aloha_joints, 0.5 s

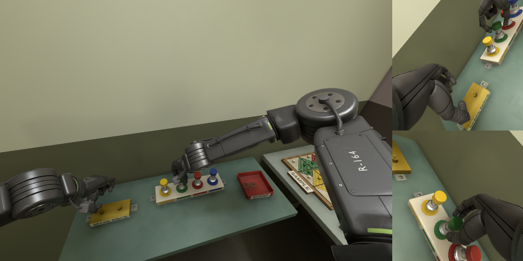R joints 109 32 -126 113 55 -45 77, 516 -70 845, -2 -1 -100, 92 38 -2, 32, tips 12 17 105, 20 62 106, 5 61 105, -8 34 52, -18 33 47. L joints 89 62 -96 128 58 -59 51, 471 167 886, 0 0 -100, -92 40 0, 24, tips 13 -14 91, 14 -65 92, 5 -37 62, -8 -34 55, -18 -32 50. Torso joints 633. Base. Camera 139 -23 1322, 80 -22 -56, -27 -96 0
[1.560, 1.091, -1.667, 2.229, 1.014, -1.032, 0.886, 0.30, 0.013, -0.014, 0.091, 0.014, -0.065, 0.092, 0.005, -0.037, 0.062, -0.008, -0.034, 0.055, -0.018, -0.032, 0.050, 1.897, 0.562, -2.195, 1.966, 0.962, -0.781, 1.342, 0.40, 0.012, 0.017, 0.105, 0.020, 0.062, 0.106, 0.005, 0.061, 0.105, -0.008, 0.034, 0.052, -0.018, 0.033, 0.047, 0.633, 0.000, 0.000, 0.000]

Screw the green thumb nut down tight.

[1.559, 1.089, -1.668, 2.227, 1.012, -1.032, 0.888, 0.30, 0.013, -0.014, 0.091, 0.013, -0.065, 0.092, 0.005, -0.037, 0.062, -0.009, -0.034, 0.055, -0.018, -0.032, 0.049, 1.691, 0.683, -1.955, 1.702, 1.904, -0.650, -0.453, 0.40, 0.013, 0.017, 0.104, 0.020, 0.062, 0.106, 0.005, 0.062, 0.105, -0.008, 0.034, 0.055, -0.018, 0.033, 0.048, 0.634, 0.000, 0.000, 0.000]
